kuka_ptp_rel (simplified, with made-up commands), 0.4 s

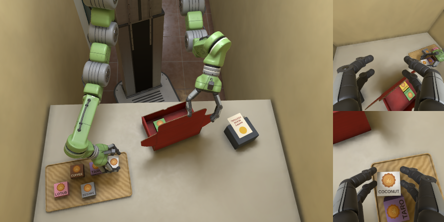R joints 33 19 32 39 66 -117 29, 558 -369 66, 17 43 -89, 93 -36 0, 51, tips 18 -33 146, 18 34 147, -18 36 147, -18 -36 147. L joints -15 6 49 89 55 -117 118, 613 -13 388, 63 -44 -64, -57 -82 0, 68, tips 18 42 147, 18 -42 147, -18 -42 147, -18 42 147. Torso joints 772. Base. Camera 934 -337 1288, -38 21 -90, 39 92 5

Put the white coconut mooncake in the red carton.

R: PTP_REL {A1 -7.12, A2 -25.88, A3 18.10, A4 19.00, A5 -4.96, A6 -2.92, A7 21.68}
R: GRIP(51.0)
R: SET_middle({middle_x 0.0, middle_y -1.8, middle_z -0.8})
R: SET_ring({ring_x 0.0, ring_y 2.0, ring_z -1.3})
L: PTP_REL {A1 -0.07, A2 0.27, A3 -0.03, A4 -0.28, A5 -0.06, A6 -0.01, A7 0.03}
L: GRIP(68.4)
SET_torso({t1 -1.0})
